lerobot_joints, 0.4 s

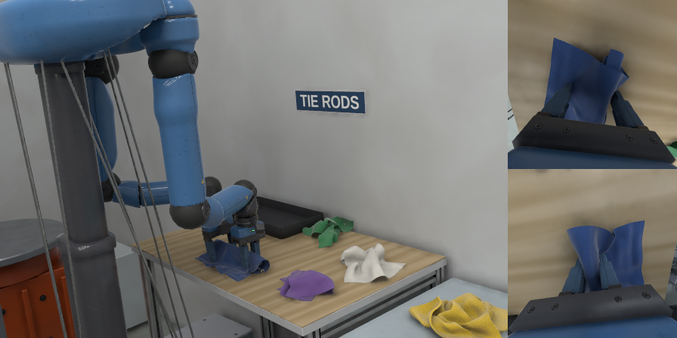R joints -29 -7 96 0 -89 -60, 352 -66 878, 0 0 -100, -100 2 0, 27. L joints -30 -11 100 -3 -83 -60, 345 72 878, 10 -1 -99, 99 -2 10, 72. Torso joints 845. Base. Camera -632 -1452 1544, 58 78 -22, 79 -61 -9
{"right_j1.pos": -29.1, "right_j2.pos": -6.7, "right_j3.pos": 95.7, "right_j4.pos": -0.2, "right_j5.pos": -89.0, "right_j6.pos": -60.0, "right_grip.pos": 29, "left_j1.pos": -30.3, "left_j2.pos": -11.4, "left_j3.pos": 99.7, "left_j4.pos": -2.7, "left_j5.pos": -83.1, "left_j6.pos": -60.4, "left_grip.pos": 77, "t1.pos": 845.1, "forward.pos": 0.0, "left.pos": 0.0, "turn_left.pos": 0.0}

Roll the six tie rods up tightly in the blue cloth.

{"right_j1.pos": -29.0, "right_j2.pos": -6.7, "right_j3.pos": 95.6, "right_j4.pos": -0.2, "right_j5.pos": -89.0, "right_j6.pos": -59.9, "right_grip.pos": 22, "left_j1.pos": -29.7, "left_j2.pos": -10.6, "left_j3.pos": 101.7, "left_j4.pos": -2.2, "left_j5.pos": -87.2, "left_j6.pos": -61.2, "left_grip.pos": 71, "t1.pos": 844.8, "forward.pos": 0.1, "left.pos": 0.0, "turn_left.pos": 0.0}
